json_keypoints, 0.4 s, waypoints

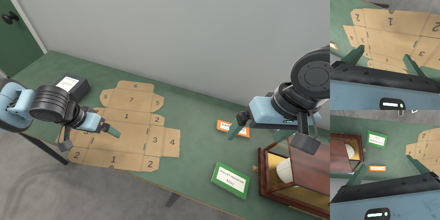R 322 -444 1161, 0 -1 -100, 0 100 -1, 110. L 402 -10 991, 15 -35 -93, 27 92 -30, 110. Base. Camera 138 -201 1500, 59 -4 -80, 2 -100 6
{"right": {"points": [322.0, -443.2, 1281.3, 322.1, -508.8, 1161.7, 322.2, -378.9, 1161.0]}, "left": {"points": [384.7, 31.2, 1102.4, 419.7, 49.4, 971.7, 385.2, -69.8, 1010.6]}, "base": [0.0, 0.0, 0.000]}

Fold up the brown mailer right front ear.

{"right": {"points": [322.0, -443.1, 1281.5, 322.1, -508.8, 1161.9, 322.2, -378.8, 1161.1]}, "left": {"points": [363.2, 49.3, 1090.0, 366.0, 88.6, 959.4, 355.8, -38.3, 985.7]}}
